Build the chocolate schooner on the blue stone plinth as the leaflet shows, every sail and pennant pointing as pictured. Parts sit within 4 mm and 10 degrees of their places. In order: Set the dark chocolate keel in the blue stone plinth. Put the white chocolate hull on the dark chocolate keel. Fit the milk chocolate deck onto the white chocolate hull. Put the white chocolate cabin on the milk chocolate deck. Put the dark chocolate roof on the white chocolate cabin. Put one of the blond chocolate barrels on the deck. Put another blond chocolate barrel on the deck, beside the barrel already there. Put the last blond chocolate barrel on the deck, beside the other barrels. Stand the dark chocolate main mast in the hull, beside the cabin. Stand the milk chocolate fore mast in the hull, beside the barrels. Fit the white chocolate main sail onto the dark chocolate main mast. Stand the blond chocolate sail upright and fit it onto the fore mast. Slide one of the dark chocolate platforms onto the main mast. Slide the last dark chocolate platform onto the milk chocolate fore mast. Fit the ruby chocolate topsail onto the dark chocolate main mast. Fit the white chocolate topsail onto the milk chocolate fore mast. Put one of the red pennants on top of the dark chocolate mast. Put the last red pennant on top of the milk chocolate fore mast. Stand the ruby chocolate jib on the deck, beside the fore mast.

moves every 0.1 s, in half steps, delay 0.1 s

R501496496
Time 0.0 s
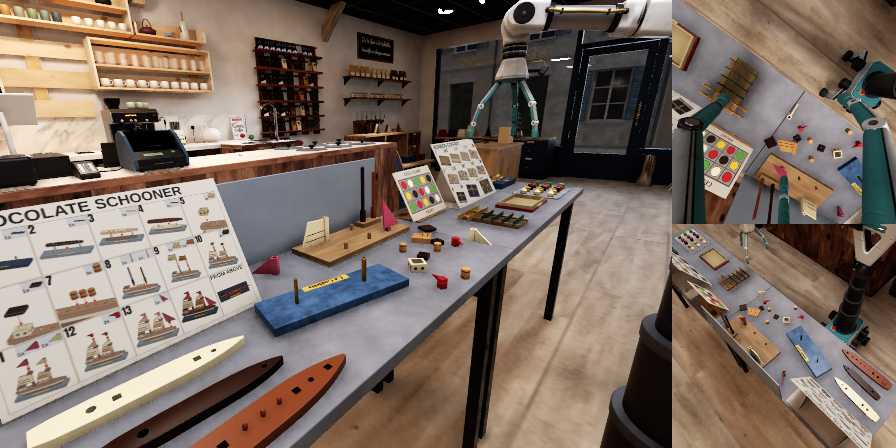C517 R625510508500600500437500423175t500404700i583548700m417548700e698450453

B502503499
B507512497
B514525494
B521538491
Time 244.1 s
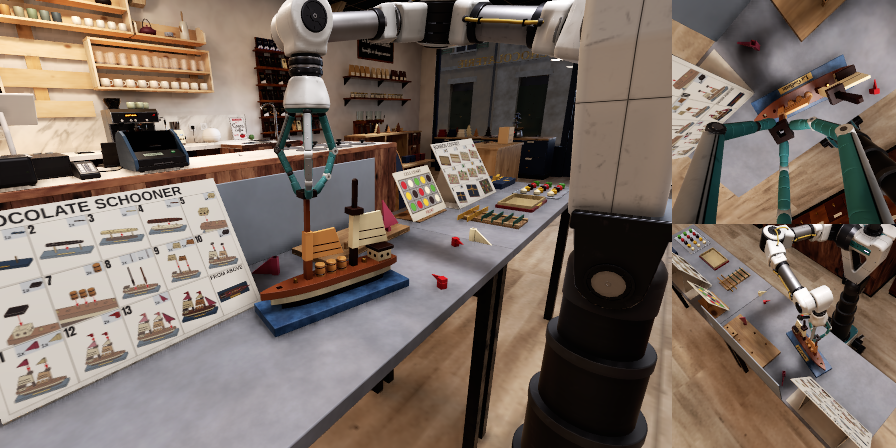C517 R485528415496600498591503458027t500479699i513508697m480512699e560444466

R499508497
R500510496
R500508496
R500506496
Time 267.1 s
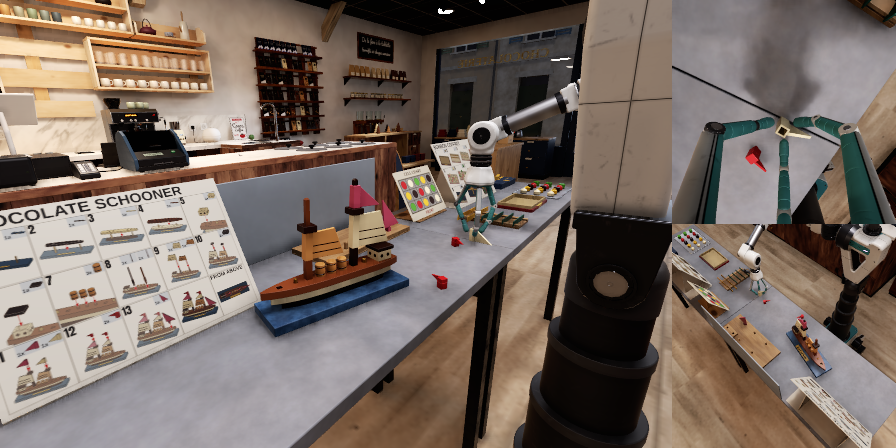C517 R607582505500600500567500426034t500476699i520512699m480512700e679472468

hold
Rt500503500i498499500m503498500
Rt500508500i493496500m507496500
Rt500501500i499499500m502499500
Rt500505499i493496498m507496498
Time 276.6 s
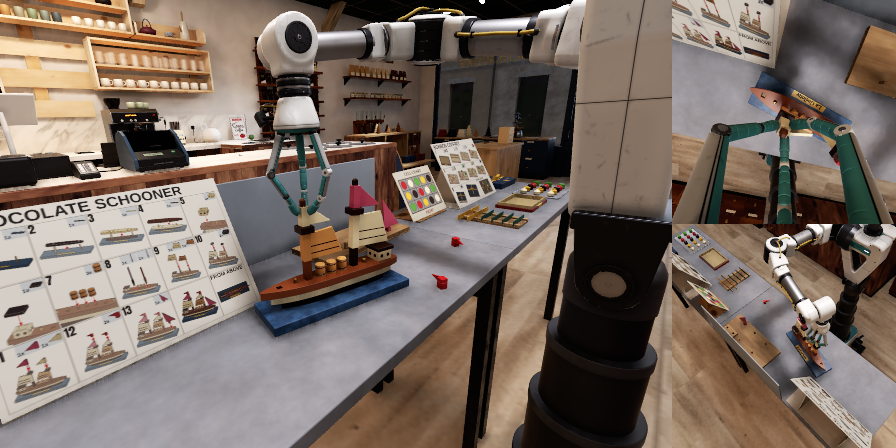C517 R483536412502600500586499552018t500485699i514508699m488508699e554454463

Rt500498500i501501499m499501499
Rt500497500i502501500m498501500
Rt500495500i505503500m494503500
Rt500495501
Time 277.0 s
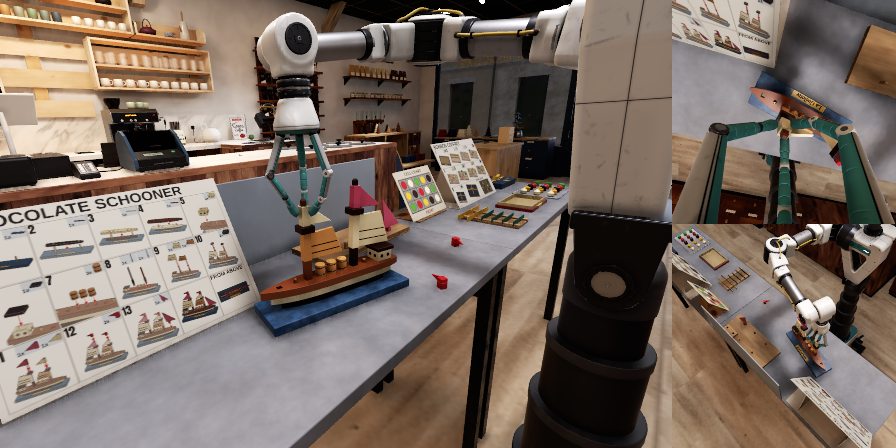C517 R483536412502600500586498552023t500482699i516510699m486509699e554454463

Rt500496501m495502501
hold
Rt500499500
Ri500500501
R501488498
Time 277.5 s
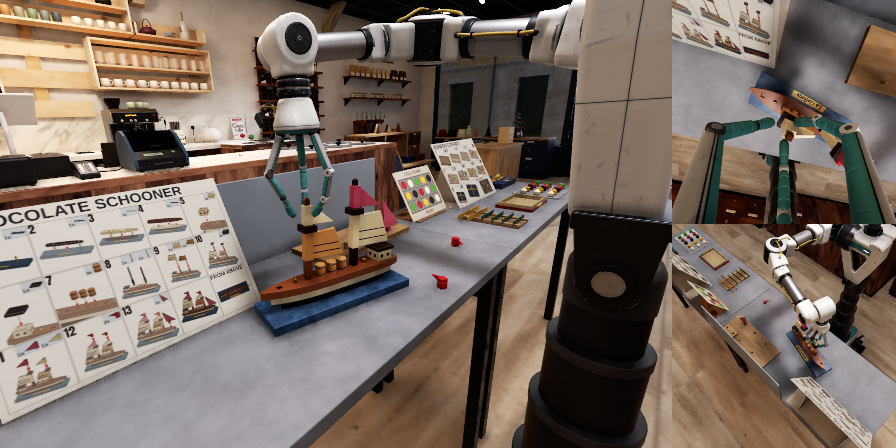C517 R483536412502600500586499552034t500477699i521512699m480512700e554454463

R499472497
R501450498
R502430497500496500500
R516420501500488500500e518454505
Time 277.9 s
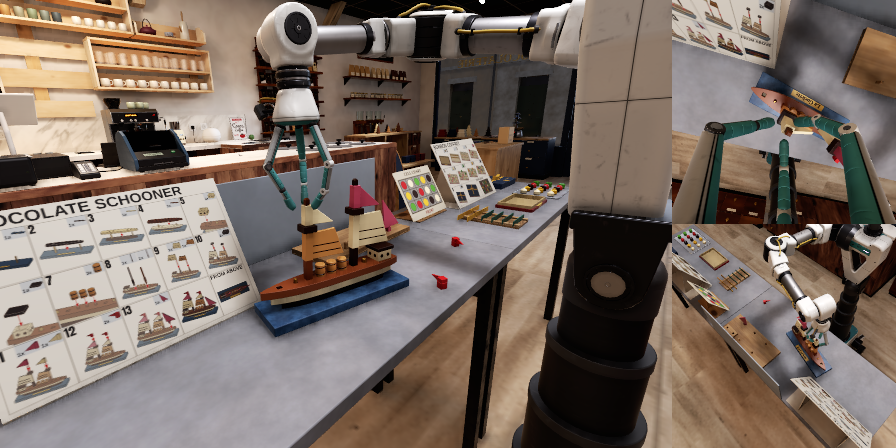C517 R483530412502600500585499552034t500477699i520512700m480512700e554451463

R539418506500478500500e534454517
R571434514500470500500
R605456521500464500500
R627480528500458500500
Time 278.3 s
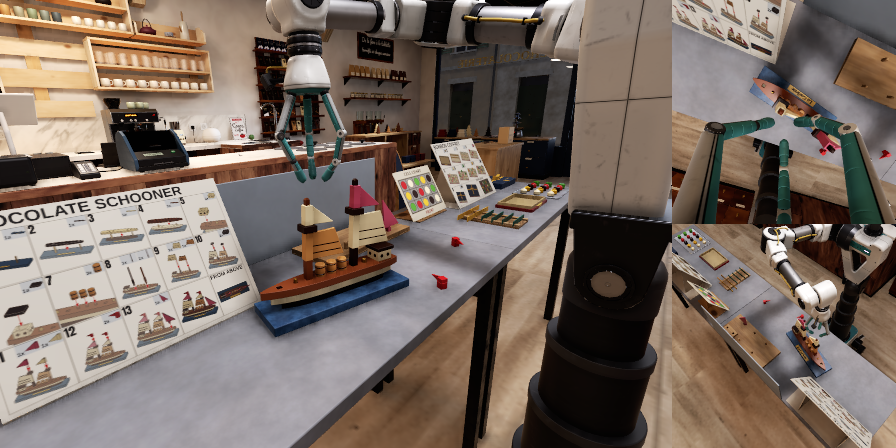C517 R493518415501600500576499565034t500477699i520512700m480512700e563444469

R636502529500452500500
R636520529498446499500
R632538527498442499500
R626554525499440497500
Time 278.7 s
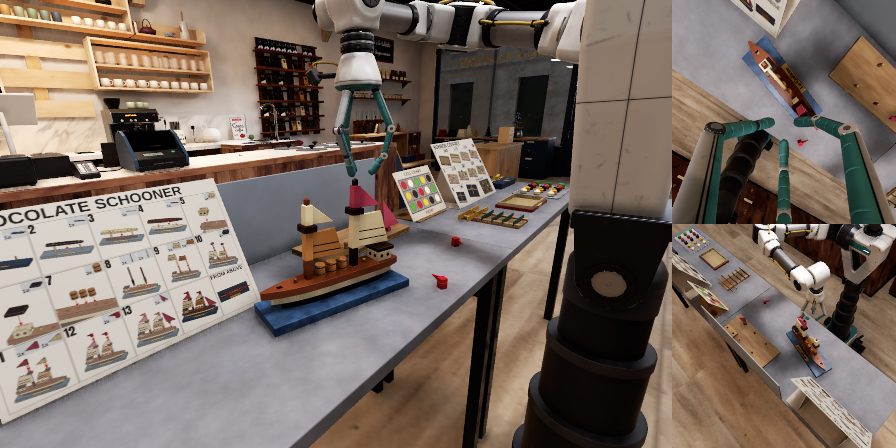C517 R516521420500600500553500584034t500477699i520512700m480512700e582447480

R620568524501438498500e601542542
R612580521501440498500
R603592520500442500500
R597598519498444499500
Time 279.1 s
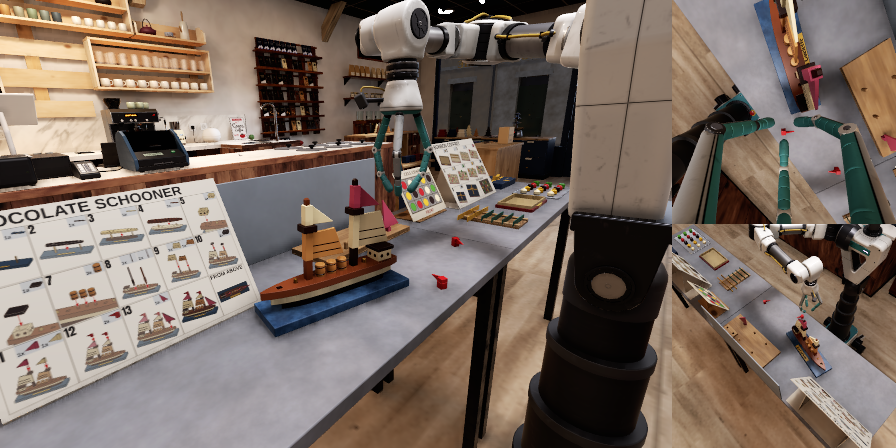C517 R536534425500600500520500598034t500477699i520512700m480512700e598455487

R593604518500446500500
R586608517501450498500e588556515
R580612515501452498500
R568616512500458500500
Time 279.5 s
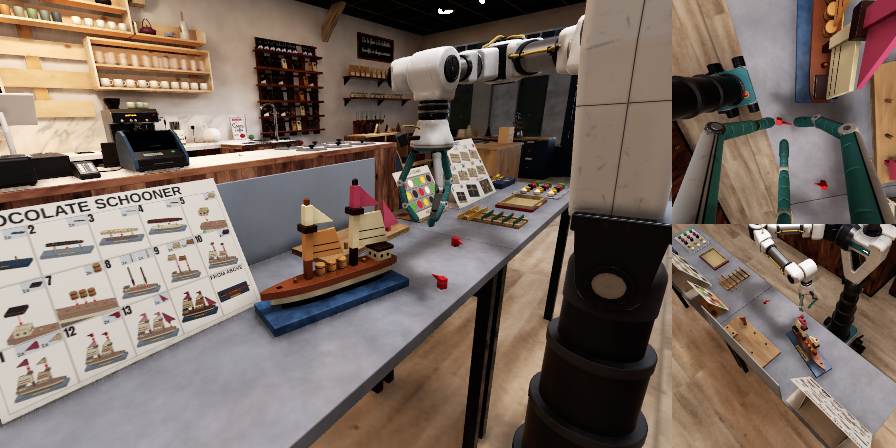C517 R551552428500600500490500599034t500477699i520512700m480512700e613465490

R554616508500462500500
R537606505500470500500
R521588501500478500500
R508566498502486501500e506524499
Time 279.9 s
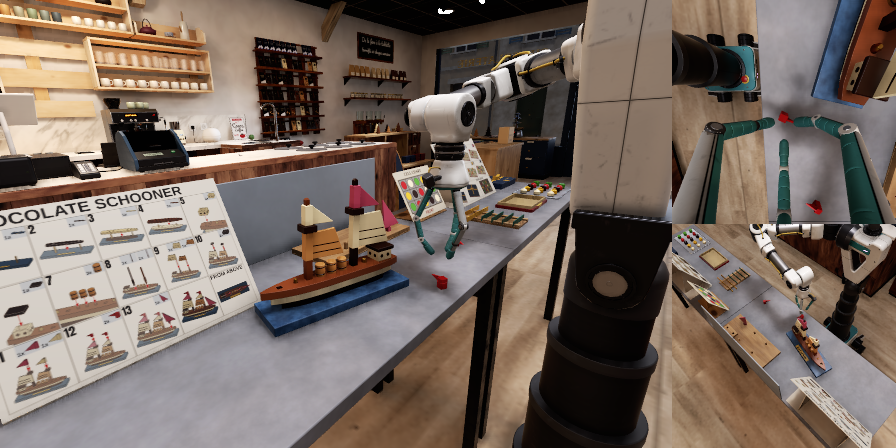C517 R559571430500600500470500595034t500477699i520512700m480512700e619475489

R502542497e501514498
R499524497
R499510497
R499502497500500500500
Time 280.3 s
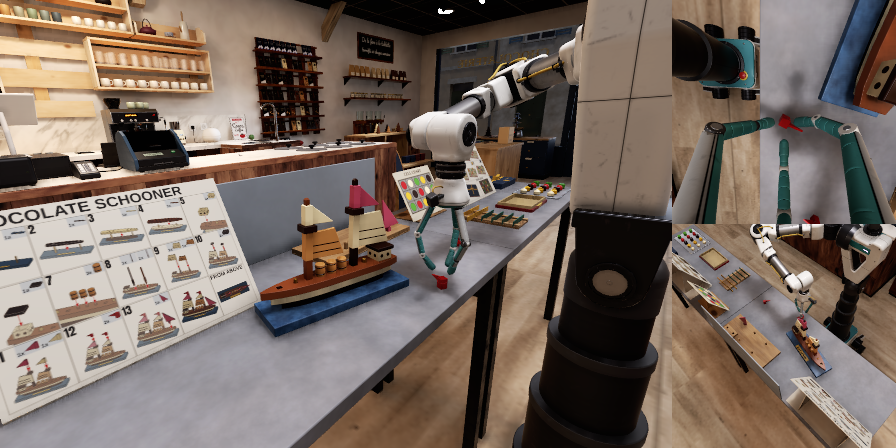C517 R559577430500600500467500595034t500477699i520512700m480512700e618477489

R499498497
hold
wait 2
R501508498
R500518500
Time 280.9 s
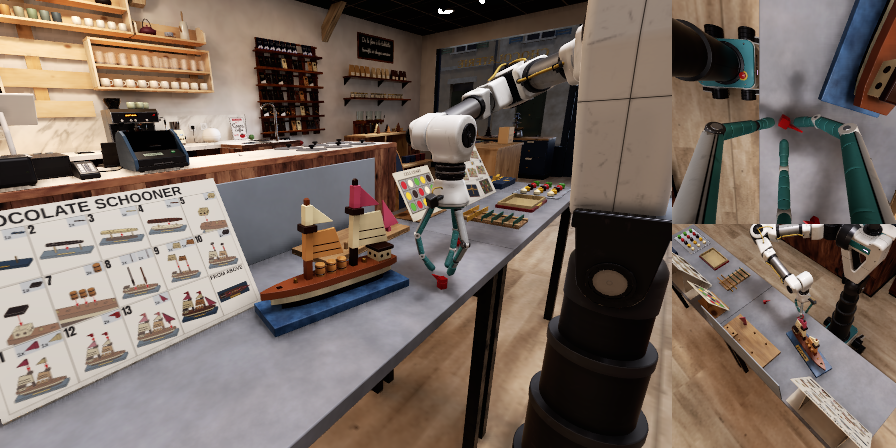C517 R559578430500600500467500594034t500477699i520512700m480512700e618477489

R500532500500498500500
R500536500500496500500
R500534500
R500526500
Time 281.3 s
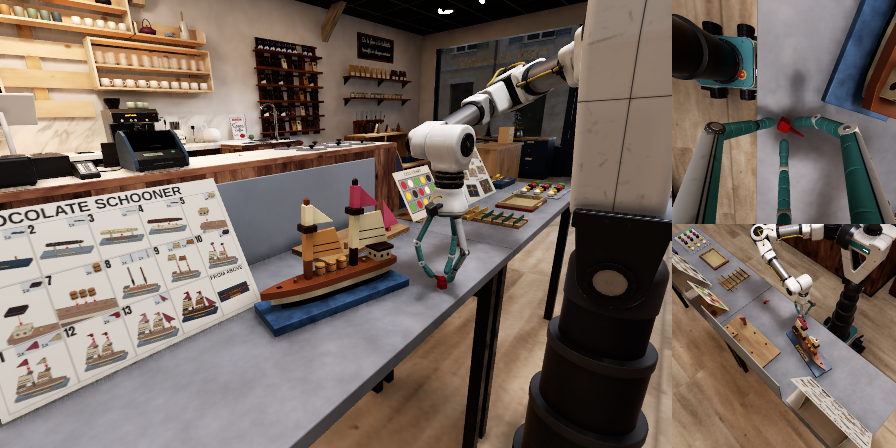C517 R559584430500600500466500594034t500477699i520512700m480512700e618480489

hold
R501506498
hold
hold
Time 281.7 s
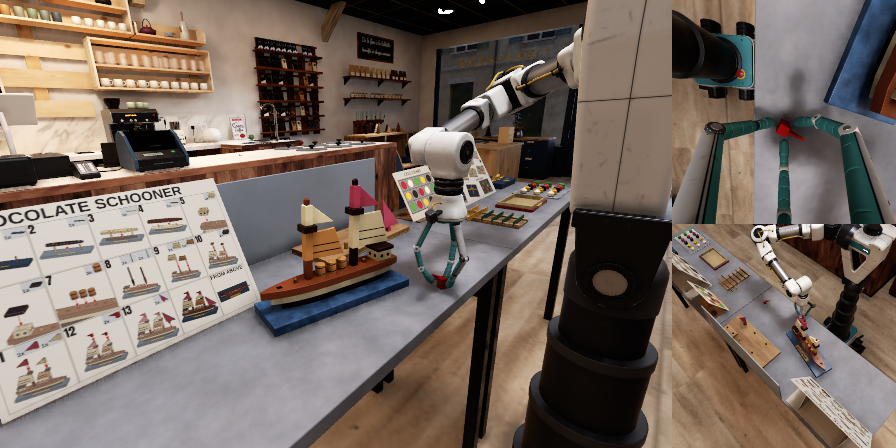C517 R559586431500600500466500594034t500477699i520512700m480512700e618481489

R499498497
Rt500502500i497498500m503498500
Rt500508500i492495500m508495500
Rt500501500i498498499m502499499
Rt500506498i492496497m507496497
Rt500502500i497499500m502499500
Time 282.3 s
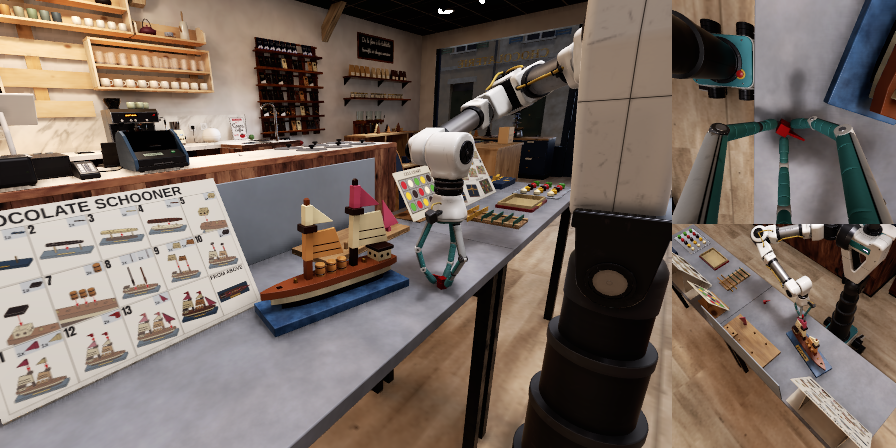C517 R559586431500600500466500594022t500481699i515508699m485509699e618481489

Rt500503501i497499501
Rt500499500i500499500m500500501
Rt500503498i494496497m506497497
Rt500508497i489494495m511494495
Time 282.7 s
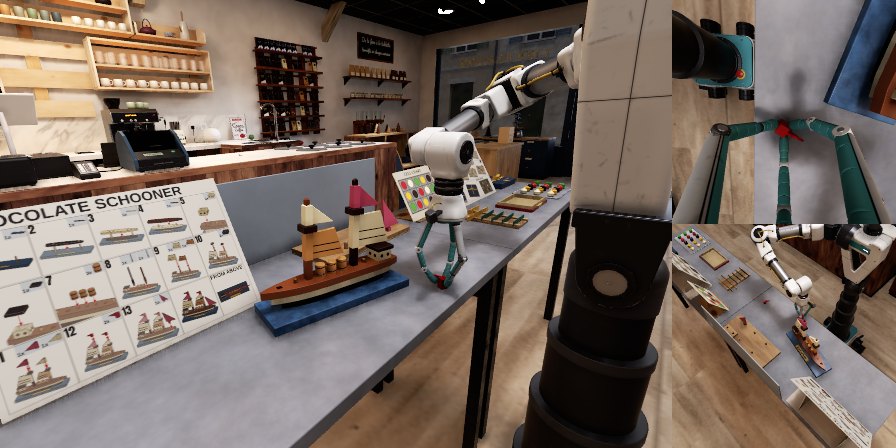C517 R559586431500600500466500594020t500483699i513508699m486508700e618481489

Rt500509497i489494495m511494495
R499496497m510494496
R499482497i490495496
R499464497500504500500t500507498i490495497m511494496
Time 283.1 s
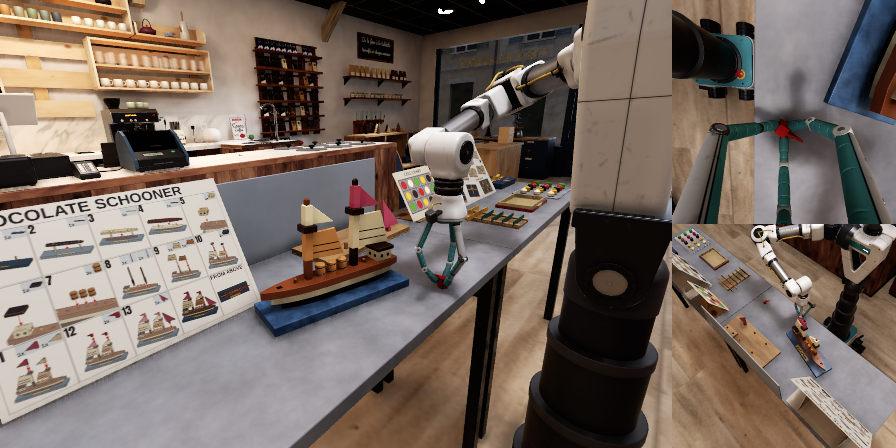C517 R559585431500600500466500594016t500485698i512506698m487507698e618481489

R497434498500514500500
R492408497500526500500
R481384497500538500500e511450505
R471374494500550500500e501444506
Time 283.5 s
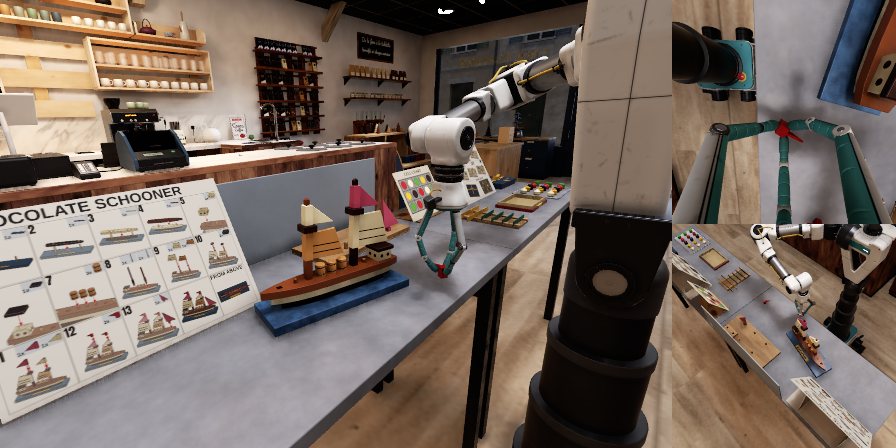C517 R558574431499600500475500597016t500485698i512507698m487507698e619475489

R459370493497560501500e490442501
R448372493497566501500e478442501
R436376493497570501500e462444497
R424382493497574501500
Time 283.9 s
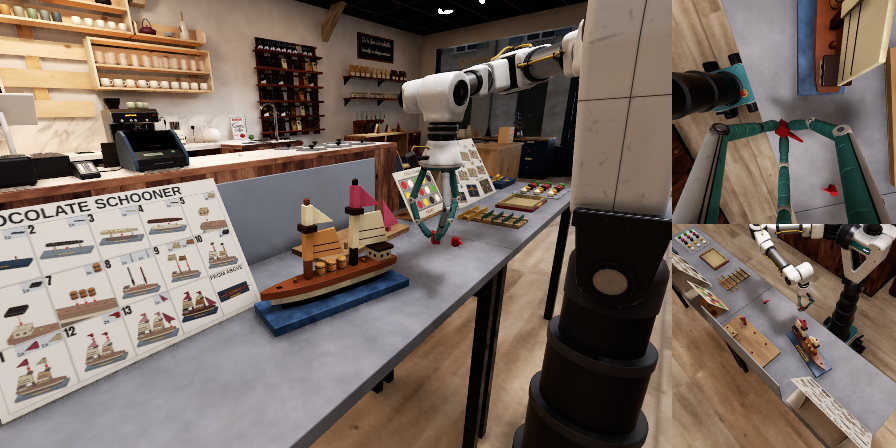C517 R551552430499600499510501600016t500485698i512507698m487507698e615465490

R414390491497574501500
R405398490497572501500
R400402489497568501500
R398406490497564501500e429450481
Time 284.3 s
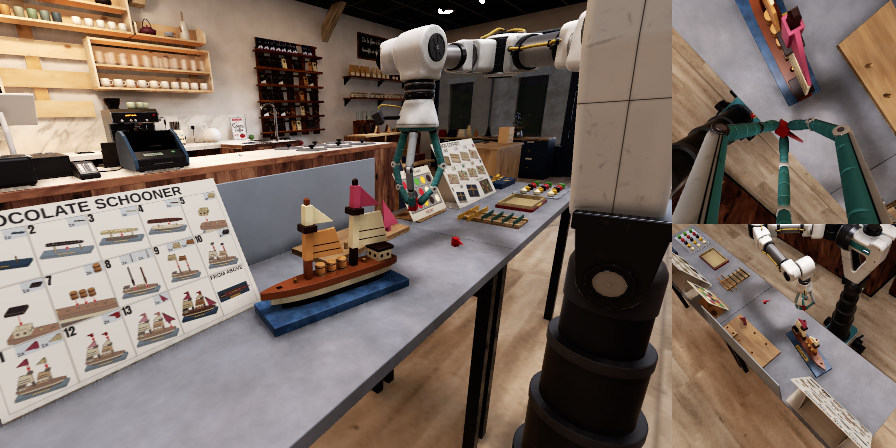C517 R536534429498600498551503586016t500485698i512507698m487507698e602457488

R402410490497558501500e434448477
R409418490497550501500
R423432491499540502500
R438444494499530502500
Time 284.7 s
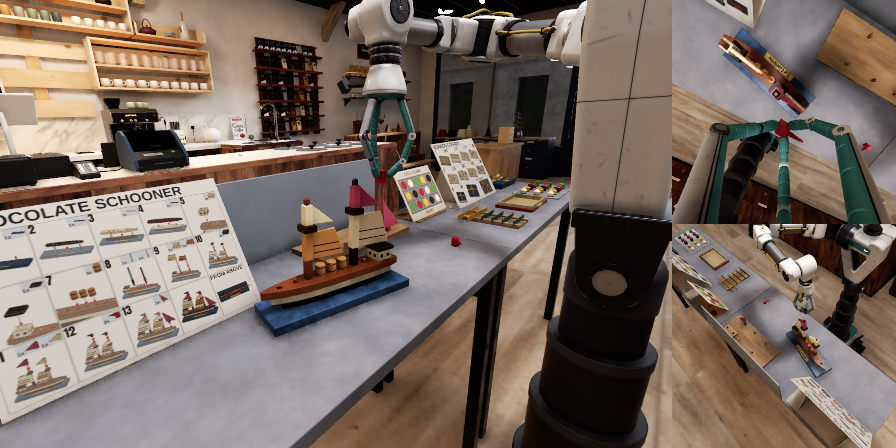C517 R519519428497600497576504564016t500485698i512507698m487507698e590448483

R455468496500522500500
R470486495500516500500
R483504497500510500500
R490512496499506502500
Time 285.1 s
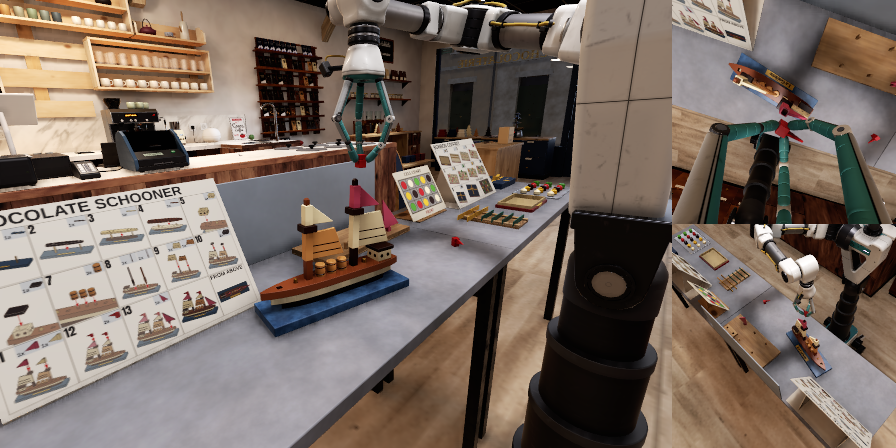C517 R511514427497600497584504554016t500485698i512507698m487507698e585446481

R498512496
R499508497
R499504497502500501500
hold
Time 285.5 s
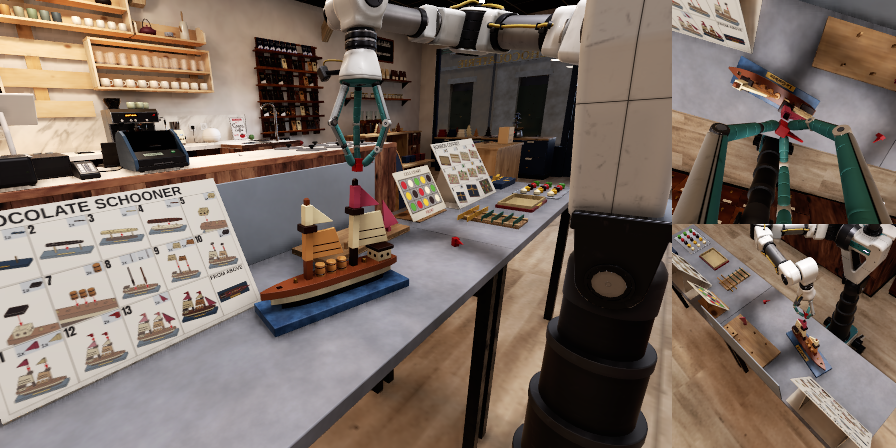C517 R511516427496600496585505552016t500485698i512507698m487507698e585447481

hold
hold
hold
R500500500501498498500
R499502502503496499500
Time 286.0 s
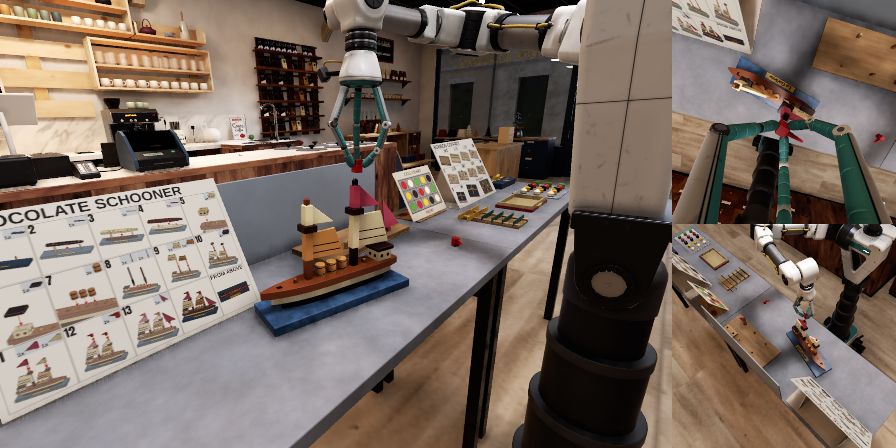C517 R511516428496600497585505552016t500485698i512507698m487507698e585447481

R498506503503494499500
R496506502503494499500
R496506502503494499500
R495506504503494499500
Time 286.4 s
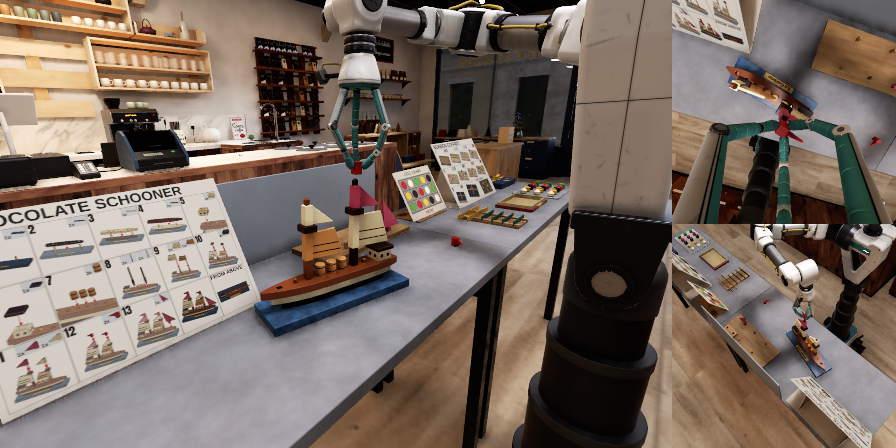C517 R510518429497600498583503555016t500485698i512507698m487507698e585447481

R498508503503494499500
R500508500i489495496m510494496
R499508497
R500506496
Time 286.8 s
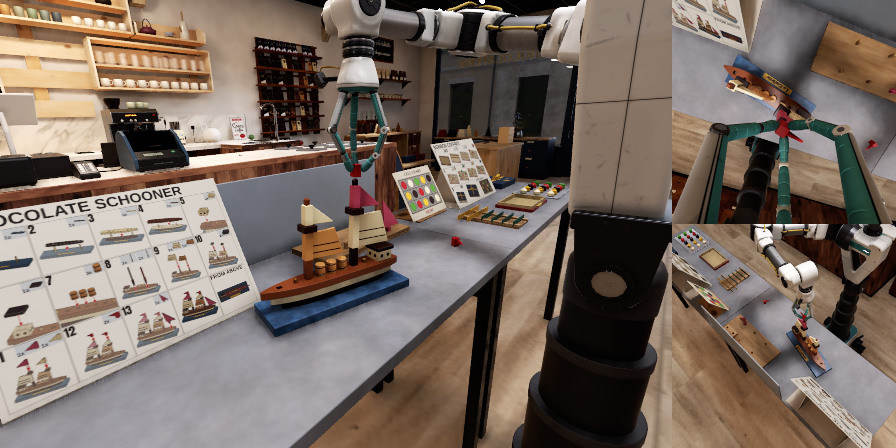C517 R510519430497600499582503558016t500485698i511507698m487507698e584448481

R499506497
R499506497
R499508497
R500510496
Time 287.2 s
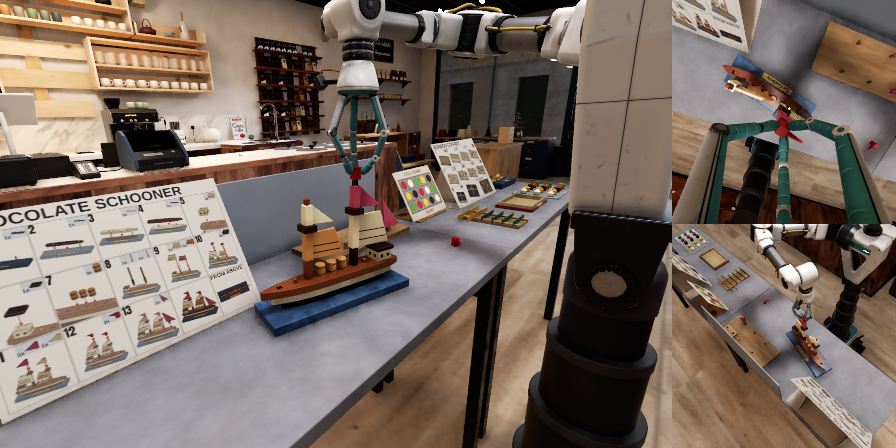C517 R510521430497600499582503558016t500485698i511507698m487507698e584449481

R500512496
R500512496
R499510497
R499508497
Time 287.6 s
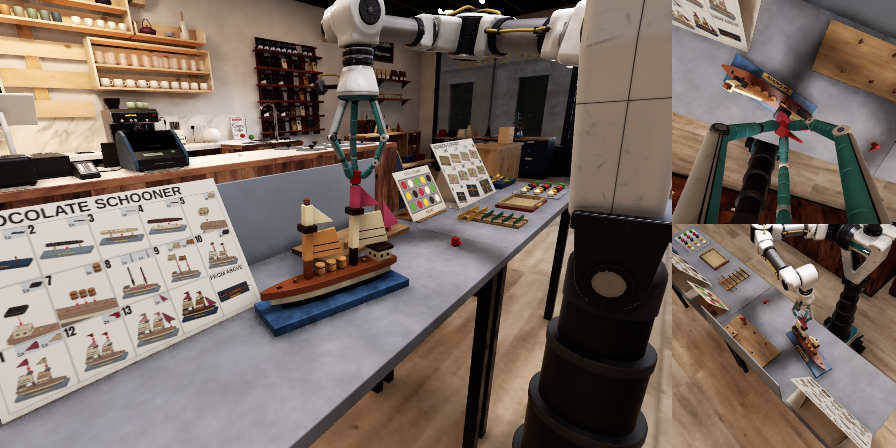C517 R510523429497600499582503558016t500485698i511507698m487507698e584450481

hold
hold
hold
Rt500503499i495497498m506497498
Rt500499500i500500501m500500501
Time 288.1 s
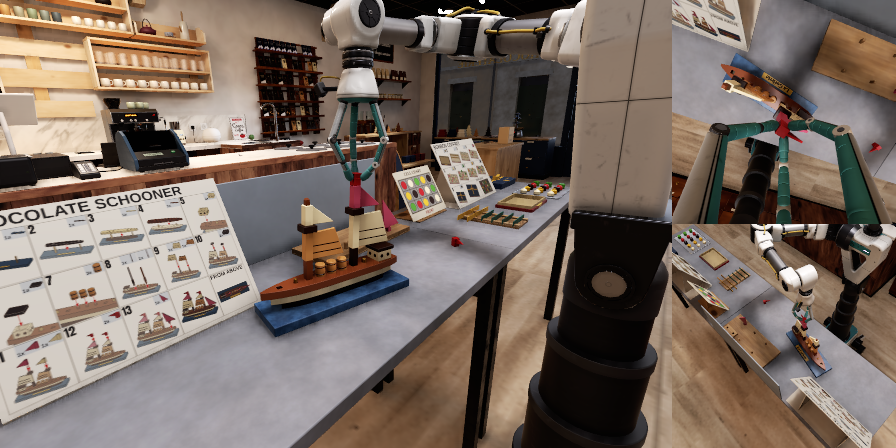C517 R510523430497600499582503558016t500485698i511507698m487507698e584450481

Ri501501500m499500500
Rt500499500i501501500m499501500
Rt500498500i502501499m498501499
Rt500497500i502501500m498501500
Rt500497500i503502500m497502500
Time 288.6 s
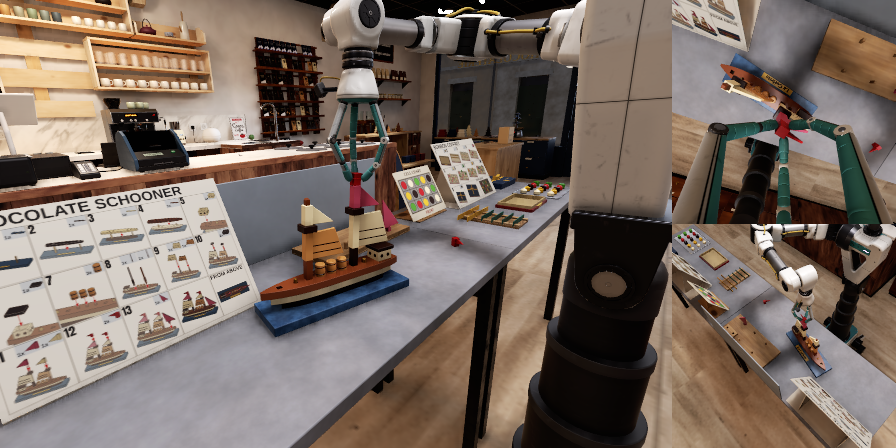C517 R510524430497600499582503557022t500482698i513508698m484509698e584450481

Rt500497501i505503501m497502501
Rt500497501i505503501m497502501
hold
Ri502501500m498501500
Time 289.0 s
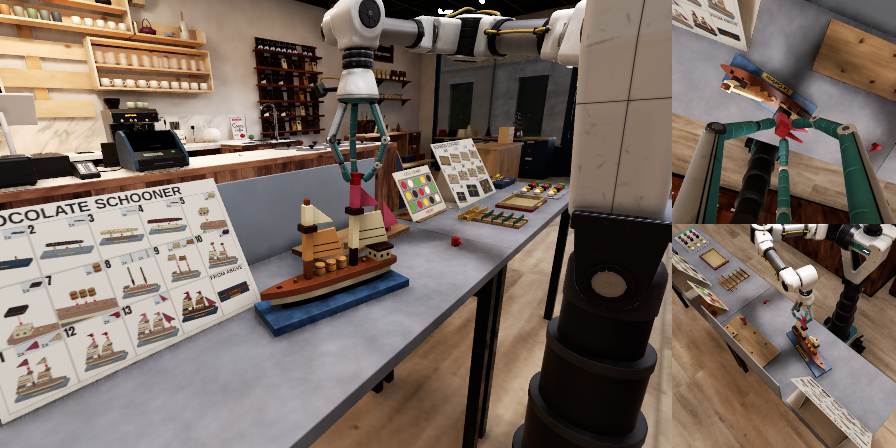C517 R510524430497600499582503558032t500478699i519512699m481511699e584450481

Rt500499500i501500500m499501500
R500490496
R500474496
R503456499500504500500
R508440503500512500500
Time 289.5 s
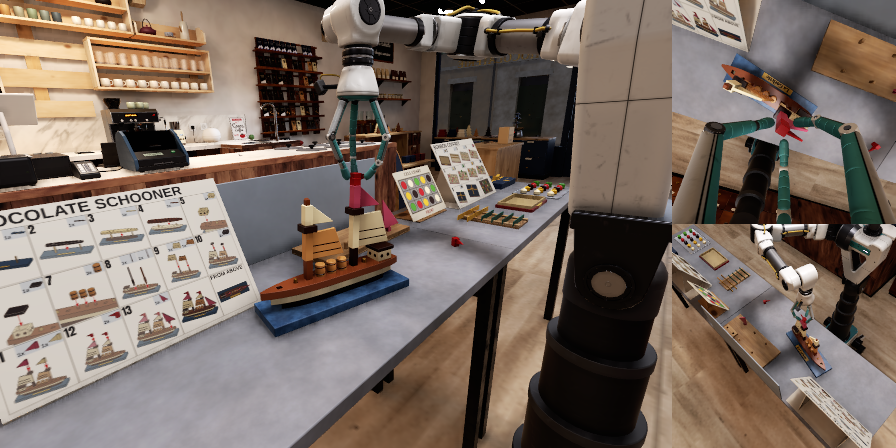C517 R510520430497600500582503557033t500477699i520512699m480512699e584449481

R522446514500522500500
R538466529498532499500e551484513
R559500545498540499500e578496523
R576532560498546499500e598514529
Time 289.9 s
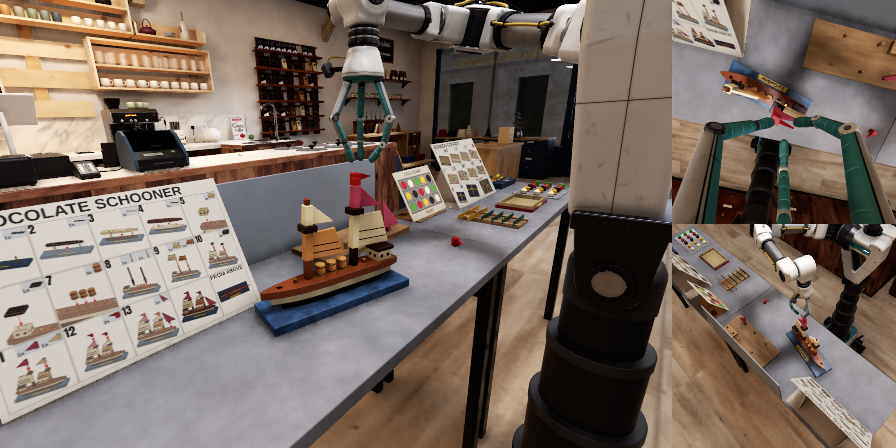C517 R515514434497600499590503543033t500477699i520512699m480512699e591446483

R588554567498552499500e611530530
R592564572499556497500e618544530
R593566573499560497500e621544522
R593568573499564497500e624542514
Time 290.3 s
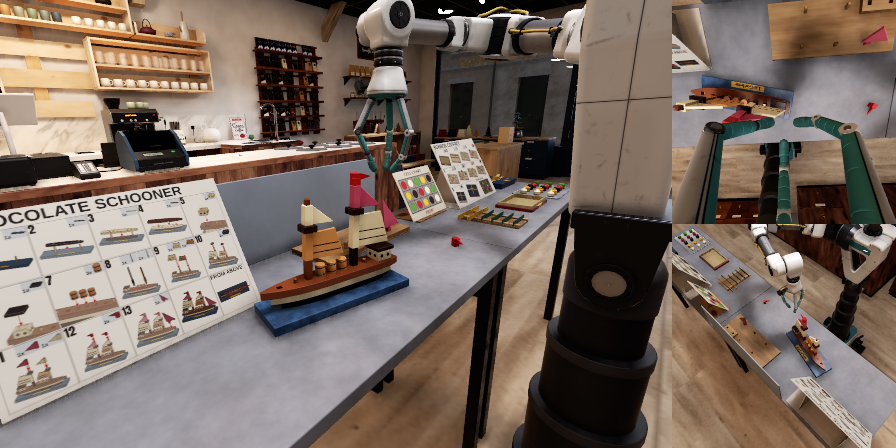C517 R530524447498600499599503512033t500477699i520512699m480512699e611451488

R593568573499566497500
R595566571499568497500
R593566573501568498500
R593566573501570498500
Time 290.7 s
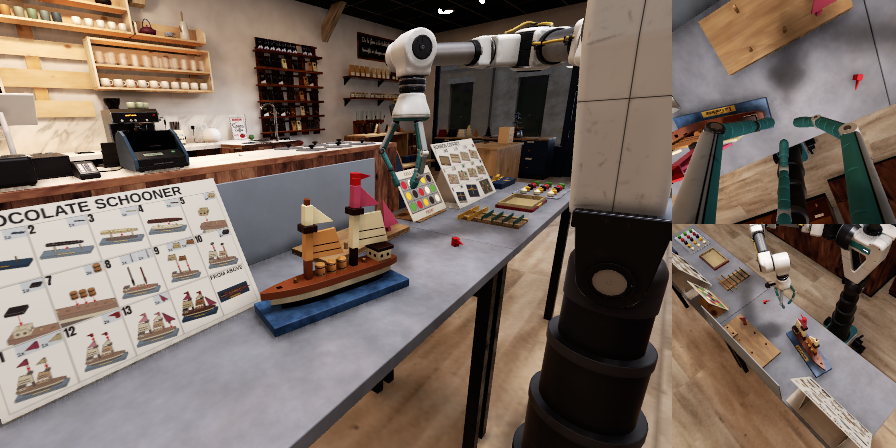C517 R547536460498600499596501472033t500477699i520512699m480512699e632458488

R593568573501570498500
R595568574499568497500
R595566574499566497500
R595566574501564498500
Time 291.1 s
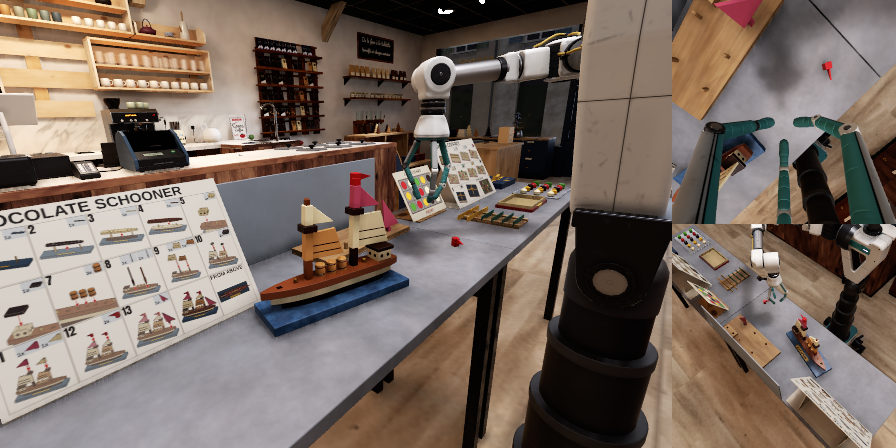C517 R563548473499600499577500436033t500477699i520512699m480512699e651465484

R593566573501562498500
R593566573501558498500
R587562569501552498500
R578558561501544498500
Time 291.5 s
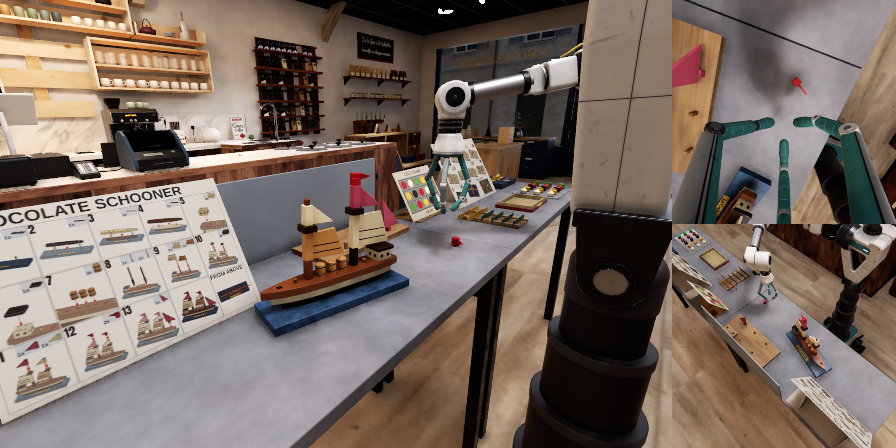C517 R580561487499600499547499412033t500477699i520512699m480512699e666469477

R563554547501536498500
R545552533503528499500
R529552521503522499500
R519554512503518499500
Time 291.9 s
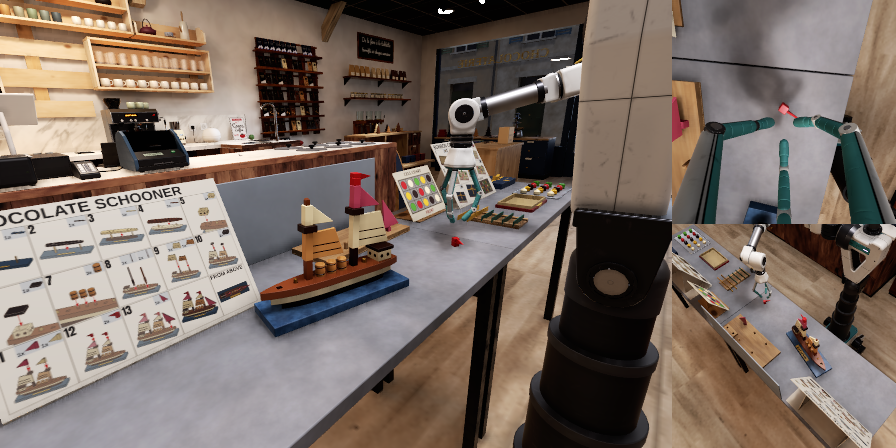C517 R588570493500600500533500406033t500477699i520512699m480512699e671471474

R510548506500512500500
R503536502500508500500
R501520498
hold
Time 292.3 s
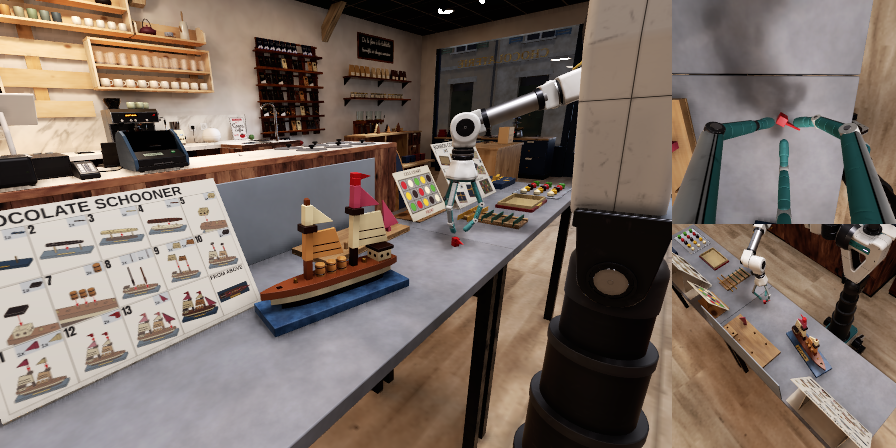C517 R589577494500600499527500404033t500477699i520512699m480512699e670472475

hold
R499498497
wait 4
R499496497
hold
hold
R499506497
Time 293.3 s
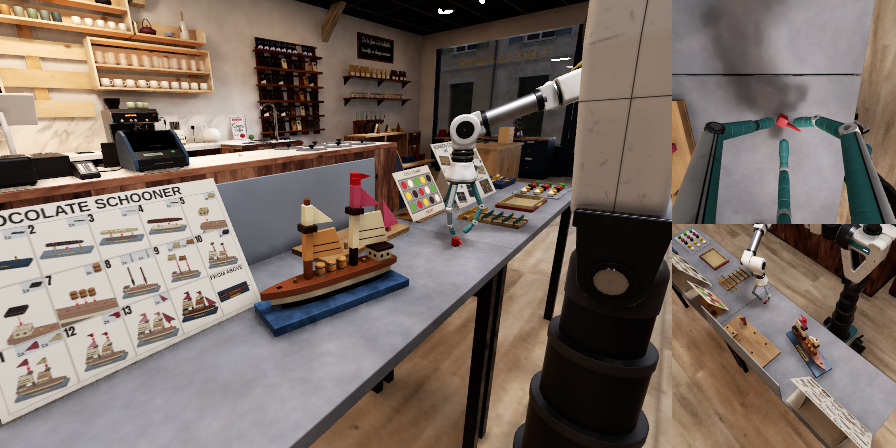C517 R589577494500600500527500404033t500477699i520512699m480512699e670472475

R499518497e491498506
R498530499
R497536501
R498532499
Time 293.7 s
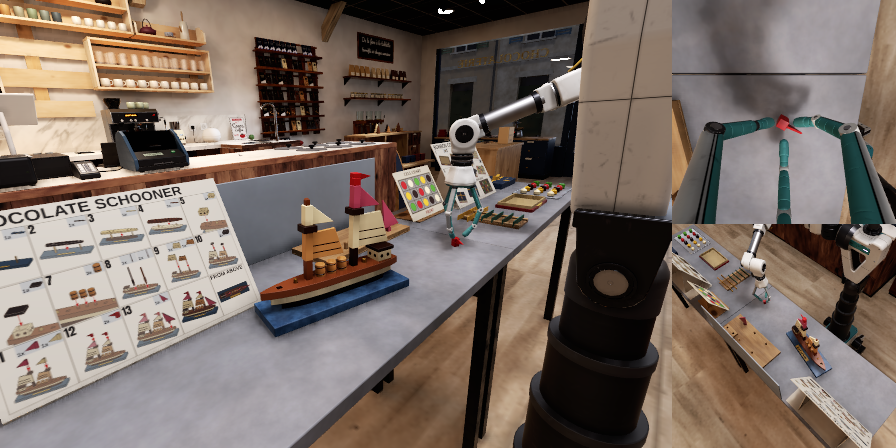C517 R589582495500600500527500404033t500477699i520512699m480512699e668472476

R499526497
R499514497502498501500
hold
hold
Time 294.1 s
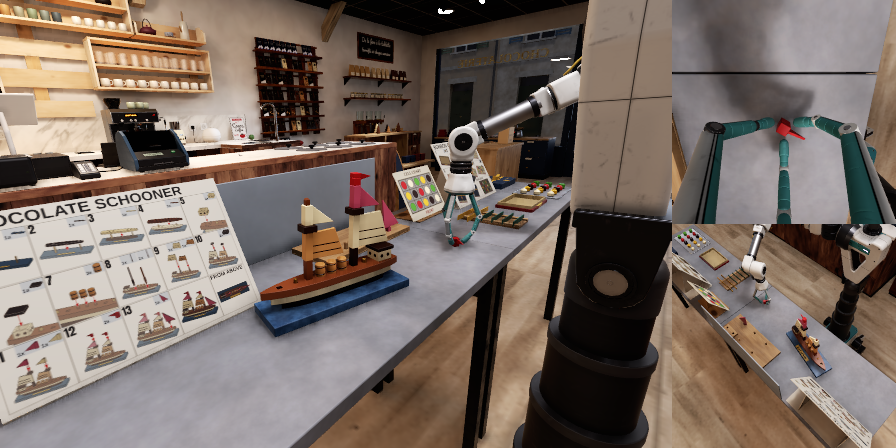C517 R589586495500600500528500404033t500477699i520512699m480512699e666473477

hold
Rt500502500i498499500m502499500
Rt500507500i494496500m507496500
Rt500503500i499499500m501499500
Rt500504499i494497498m506496498
